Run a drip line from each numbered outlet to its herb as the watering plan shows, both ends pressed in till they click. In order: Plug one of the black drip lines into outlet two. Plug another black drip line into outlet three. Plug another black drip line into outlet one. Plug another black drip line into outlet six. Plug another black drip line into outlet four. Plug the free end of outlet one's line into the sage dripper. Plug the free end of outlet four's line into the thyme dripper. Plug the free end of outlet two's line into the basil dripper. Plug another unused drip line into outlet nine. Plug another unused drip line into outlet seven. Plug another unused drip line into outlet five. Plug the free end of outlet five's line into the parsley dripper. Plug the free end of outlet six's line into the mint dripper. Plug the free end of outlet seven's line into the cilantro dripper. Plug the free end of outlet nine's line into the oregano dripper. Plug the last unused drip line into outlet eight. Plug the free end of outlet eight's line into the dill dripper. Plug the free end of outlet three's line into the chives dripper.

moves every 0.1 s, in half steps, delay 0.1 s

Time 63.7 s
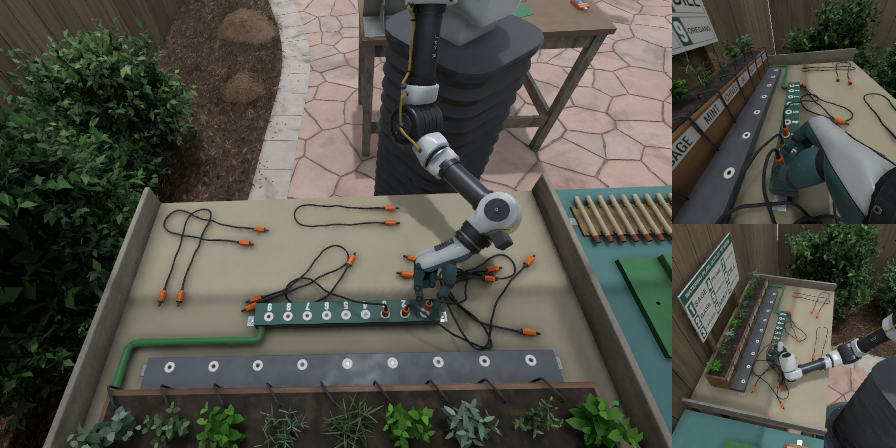C556 R541670317488574434402500518003t517534625i516559626m507545564r490543557l479541551e543640419

hold
R500500500498500502500
R500504500496500501500
R500506500493500503500
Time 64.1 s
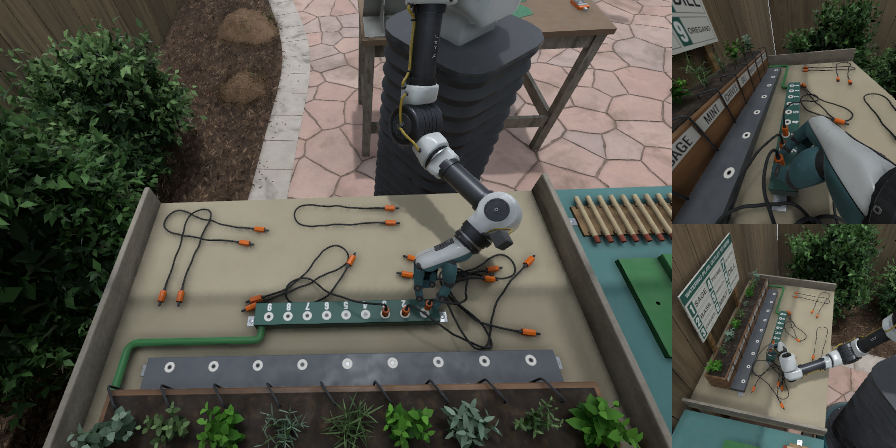C556 R541671317488574434402500518003t516534625i516559626m507545564r490542558l478541552e543640419

R500506500493500503500
R502506502
R502506502
R502506502
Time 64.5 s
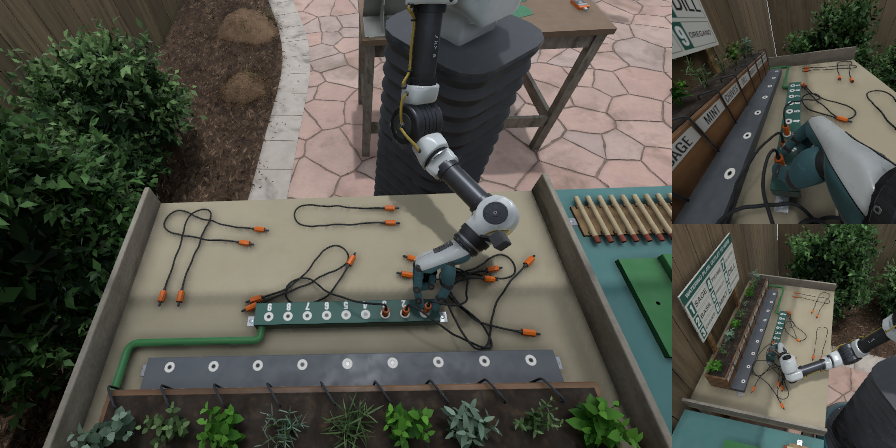C556 R541672317487571431402499518003t516534624i516559626m507545564r490542558l478541552e544640420

R500504502
R500502502
hold
R502502502
